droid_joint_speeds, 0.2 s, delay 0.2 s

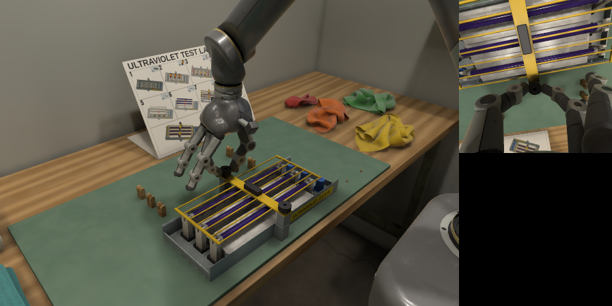R joints 7 30 5 108 -14 49 -89, 582 -20 111, 0 3 -100, 28 96 3, 21, tips 0 -25 175, 30 102 173, 0 20 177, -30 105 172. Torso joints 800. Base. Camera 82 494 565, 60 -63 -50, -72 -69 1

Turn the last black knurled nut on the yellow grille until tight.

[-0.50, 0.02, -0.58, 0.02, 0.37, -0.04, 1.72, 0.96, 0.000, -0.011, 0.003, 0.000, -0.022, 0.010, 0.000, 0.005, 0.003, 0.000, 0.000, 0.000, 0.000, 0.000, 0.000, 0.00]
